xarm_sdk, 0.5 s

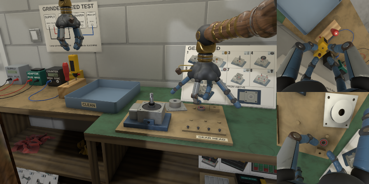R 722 -237 913, 0 0 -100, 97 -26 0, 45, tips 0 -32 163, 146 0 158, 0 32 163, -146 0 158. L 775 513 1131, 0 0 -100, -99 -16 0, 52, tips 0 36 179, 36 0 179, 0 -35 178, -35 0 179. Base. Camera -123 -333 1251, 85 41 -33, 42 -91 -4
right.set_servo_cartesian([721.6, -236.8, 912.5, -180.0, 0.0, 75.0])
right.set_gripper_position(195)
right.move_thumb(0.0, -32.0, 162.9)
right.move_index(145.9, -0.2, 157.6)
right.move_middle(-0.3, 32.4, 162.6)
right.move_ring(-146.0, 0.1, 157.6)
left.set_servo_cartesian([775.2, 513.1, 1131.3, -179.9, 0.1, -80.7])
left.set_gripper_position(225)
left.move_thumb(0.0, 36.1, 178.8)
left.move_index(36.0, 0.0, 179.0)
left.move_middle(0.1, -35.3, 178.4)
left.move_ring(-35.4, 0.0, 178.8)
base.move(0.0, 0.0, 0.0)

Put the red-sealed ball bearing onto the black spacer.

right.set_servo_cartesian([723.6, -236.6, 880.5, -180.0, 0.0, 75.0])
right.set_gripper_position(196)
right.move_thumb(0.0, -32.6, 162.9)
right.move_index(145.2, -0.2, 158.4)
right.move_middle(-0.3, 32.5, 162.5)
right.move_ring(-145.1, 0.1, 158.0)
left.set_servo_cartesian([775.4, 513.1, 1131.1, -180.0, 0.1, -80.7])
left.set_gripper_position(227)
left.move_index(35.6, 0.0, 178.3)
left.move_middle(0.1, -35.5, 178.5)
left.move_ring(-35.8, 0.0, 178.6)
